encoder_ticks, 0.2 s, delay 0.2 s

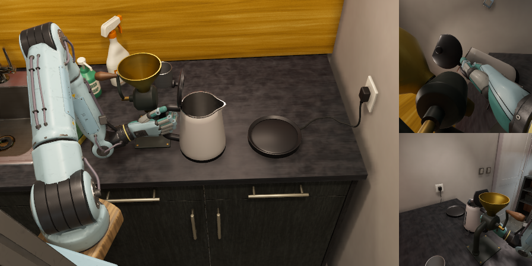R joints -34 66 -11 125 84 -94 106, 700 -69 149, 94 -26 21, -28 -96 7, 0, tips 64 96 79, 23 80 105, 5 85 111, -13 79 106, -32 69 91. Torso joints 767. Camera -168 -538 1062, 63 26 -73, 32 -95 -6
1658,2796,1928,3473,3001,980,3256,0,64,96,79,23,80,105,5,85,111,-13,79,106,-32,69,91,767

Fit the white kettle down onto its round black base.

1658,2792,1929,3473,3000,983,3252,0,64,96,80,23,71,100,5,74,106,-13,69,101,-32,69,91,767
